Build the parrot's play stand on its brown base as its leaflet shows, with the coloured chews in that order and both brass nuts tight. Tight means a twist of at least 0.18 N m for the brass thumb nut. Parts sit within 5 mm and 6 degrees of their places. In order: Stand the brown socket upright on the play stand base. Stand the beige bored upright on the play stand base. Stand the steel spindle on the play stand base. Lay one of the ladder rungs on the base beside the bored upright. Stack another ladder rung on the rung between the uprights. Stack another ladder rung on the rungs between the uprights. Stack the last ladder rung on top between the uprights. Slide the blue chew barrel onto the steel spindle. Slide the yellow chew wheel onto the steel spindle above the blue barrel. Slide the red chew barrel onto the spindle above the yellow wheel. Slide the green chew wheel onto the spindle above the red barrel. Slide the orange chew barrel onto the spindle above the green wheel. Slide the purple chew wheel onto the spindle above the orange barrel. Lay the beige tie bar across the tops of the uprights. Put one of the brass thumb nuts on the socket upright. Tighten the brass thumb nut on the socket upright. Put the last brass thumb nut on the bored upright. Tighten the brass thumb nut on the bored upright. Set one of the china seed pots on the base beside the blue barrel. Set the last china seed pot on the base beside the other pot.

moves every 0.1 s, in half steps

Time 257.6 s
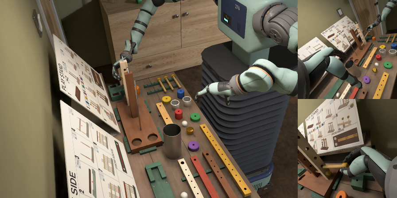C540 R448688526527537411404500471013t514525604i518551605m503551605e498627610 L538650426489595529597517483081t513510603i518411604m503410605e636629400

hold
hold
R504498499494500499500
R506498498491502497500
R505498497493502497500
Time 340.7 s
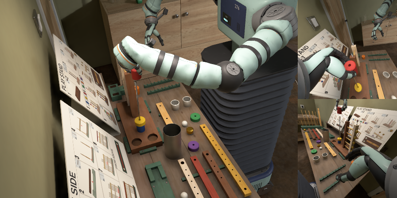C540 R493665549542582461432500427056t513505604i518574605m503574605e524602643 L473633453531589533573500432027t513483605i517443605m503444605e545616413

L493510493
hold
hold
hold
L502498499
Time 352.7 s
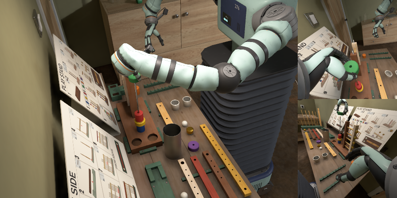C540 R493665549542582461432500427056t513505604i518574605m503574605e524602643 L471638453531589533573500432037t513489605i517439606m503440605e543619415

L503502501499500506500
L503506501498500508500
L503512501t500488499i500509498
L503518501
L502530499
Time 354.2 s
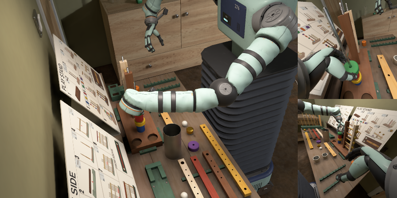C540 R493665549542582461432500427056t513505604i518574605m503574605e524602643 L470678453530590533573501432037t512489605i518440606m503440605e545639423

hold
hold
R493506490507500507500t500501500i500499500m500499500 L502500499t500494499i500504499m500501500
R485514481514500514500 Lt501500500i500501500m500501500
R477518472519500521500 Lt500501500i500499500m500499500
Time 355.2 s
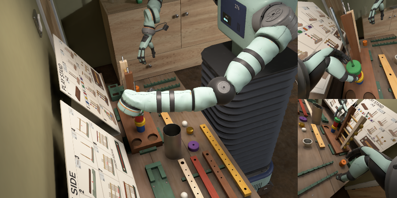C540 R481676539513598489432500426054t513506604i518573605m503573605e510612632 L468677451530590533573501432051t512496605i518431606m503432605e544637423

R469526465527500530500 L483462463t500502500
R469526465527502530500 L496466462
R470526467525502529500 L524476464499498503500
R473528467525500529500 L554486469t500499500
R473528467526500528500 L581492467501496502500
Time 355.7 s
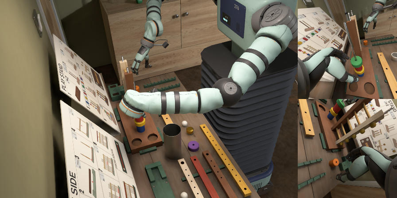C540 R472683531489599510432500427054t513506604i518573605m503573605e500624616 L471671442528590533574501433058t512496605i518426606m503426605e547635418

R473528467525500527500 L597494466501494502500
R473536470525500527500 L604496464501496502500
R475546473524500525500 L605496466501496502500
R483550482517500518500 L603496467501494502500
R493548493508500509500 L603496467501492502500
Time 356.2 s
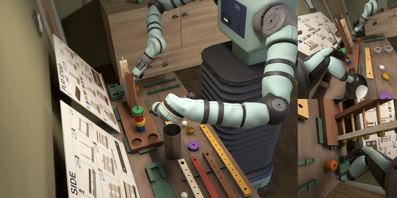C540 R464696523468590530432500427054t513506604i518573605m503573605e497635600 L500670431522591534578504438057t512496605i518426606m503426605e577640401

R500530500 L605492470501486504500e620498467
R501508502501500502500 L607490476500480507500e631494477
L606488482498474511500e639488488
L599486489497470514500e641484502
L592486493498470516500e635486518
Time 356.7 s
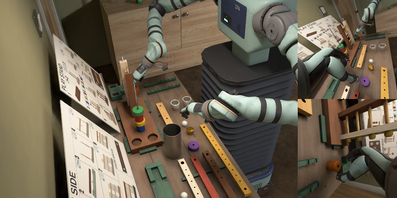C540 R464698523467589531432500427054t513506604i518573605m503573605e497638599 L525668426506593535589511455057t512496605i518426606m503426605e614637396

L583486495498470516500e627492530
L580488497497468514500e619500545
L575488497499470513500
L564488498499474513500
L548492499498480508500
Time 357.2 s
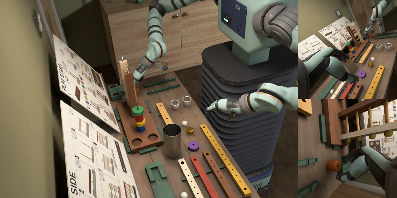C540 R464698523467589531432500427054t513506604i518573605m503573605e497638599 L546665424482593531595524483057t512496605i518426606m503426605e645638409

L527494501
R501498502 L510496501500498500500
hold
hold
hold
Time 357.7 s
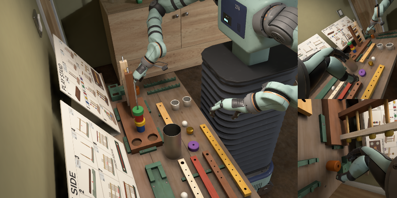C540 R464699523467589531432500427054t513506604i518573605m503573605e497638599 L548665424481593530596525485057t512496605i518426606m503426605e650638413

hold
hold
L501498504
R498498504 L502498506
hold
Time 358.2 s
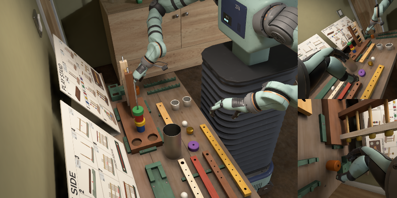C540 R463698524467589531432500427054t513506604i518573605m503573605e497638599 L548665424481593530596525485057t512496605i518426606m503426605e650638413

hold
R502496503
hold
R501500502t500504500i500496500m500497500
R501510502t500506500i500494500m500495500e499500496
R504520502i500494500m500495500
R504524502t500505500i500495500m500495500
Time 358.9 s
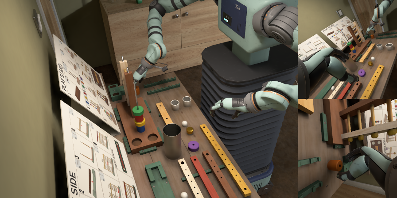C540 R463701524467589531432500427045t513510604i518568605m503569605e497638598 L548665424481593530596525485057t512496605i518426606m503426605e650638413

R501524502t500504500i500495500m500495500
R501524502t500504500i500495500m500495500
R501522502t499504500i500496500m500495500
R501512502t499504500i500496500m500496500
Ri500496500m500496500
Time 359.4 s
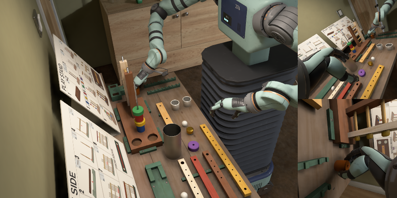C540 R463707524467589531432500427032t513516604i518561605m504561605e499641597 L548665424481593530596525485057t512496605i518426606m503426605e650638413

Rt500504500i500496500m500496500
R502498503t500499500i500499500m500495500
Rt500501500m500501500
Rt501506499i499497499m500500499
R501498502t501511498i499495499m500499499
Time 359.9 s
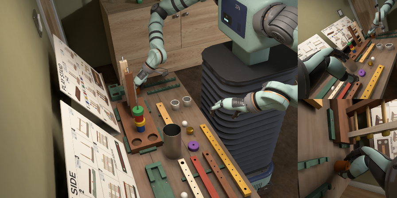C540 R463707524467589531432500427030t512517604i518559605m503560605e499642597 L548665424481593530596525485057t512496605i518426606m503426605e650638413

R501494502t501511498i499494499m500497499
R503470501i500493499m500496499
R503444498
R509424489e483466500
R519416475t500510498e479464487
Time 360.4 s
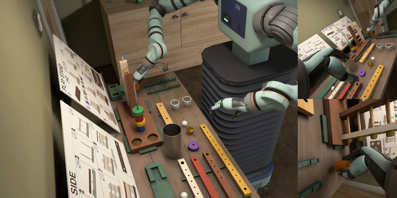C540 R464697523467589531432500427028t513518604i518558605m503559605e497637598 L548665424481593530596525485057t512496605i518426606m503426605e650638413

R533418459 L501496502
R541422446
R547426437
R551426432
R550426430e484478419
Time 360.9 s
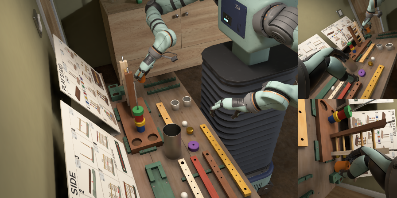C540 R476677507467589531432500427027t512519604i518557605m503559605e492633585 L548665424481593530596525485057t512496605i518426606m503426605e650638413

R545426431t500507499i500496499
R533426427
R519426424
R502426421
R489428419
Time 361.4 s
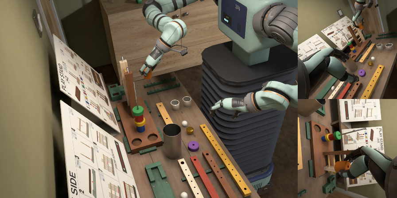C540 R483659489467589531432500427027t512518604i518557605m503559605e491623561 L548665424481593530596525485057t512496605i518426606m503426605e650638413

R479430418
R474434419t501509498i499495499
R472434420t501510498m500496499
R472434422498498501500t501511498i499494499
R475440430
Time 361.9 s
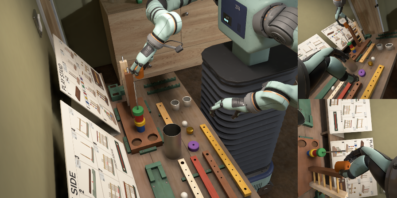C540 R477641465468589532431501427027t512519604i518557605m503559605e497610540 L548665424481593530596525485057t512496605i518426606m503426605e650638413

R480452441
R485478460m501495499
R490500478
R493504493
Rt500508499i500495499m500496499
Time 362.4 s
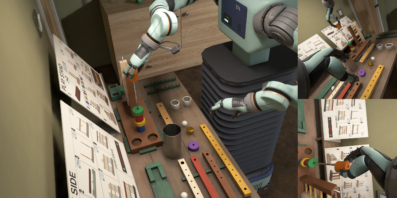C540 R473634452467589531432501427027t512519604i518557605m504559605e504606530 L548665424481593530596525485057t512496605i518426606m503426605e650638413

Rt500506499i500496499
Rt500507499m500497499
hold
hold
R506500501491500501500
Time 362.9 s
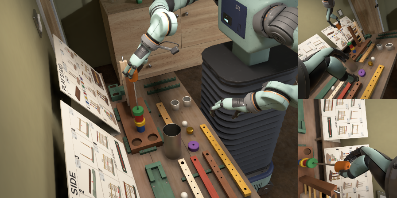C540 R472634452467589531432500427027t512518604i518557605m503559605e504606530 L548665424481593530596525485057t512496605i518426606m503426605e650638413

R507504500485500503500
R504508502489500502500
R502514503
R502526503
R502536503
